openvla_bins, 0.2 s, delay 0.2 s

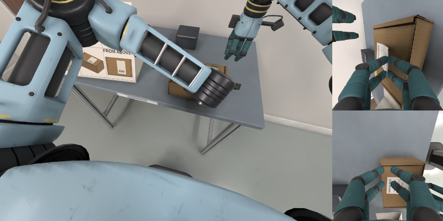R 250 -212 475, 0 50 87, -25 84 -48, 12, tips 19 -14 131, 19 14 131, -19 14 131, -19 -14 131. L 147 -127 478, 20 -36 91, -15 91 39, 0, tips 19 7 130, 19 -5 131, -19 -8 131, -19 4 131. Base. Head 14 60. Camera 1285, 0 -50 -87

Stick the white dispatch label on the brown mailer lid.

128 128 128 128 128 128 26 128 128 128 128 128 128 128 128 128 128 128 128 128 124 125 146 130 125 1 128 128 128 128 128 128 128 128 128 128 128 128 128 128 128 128 128
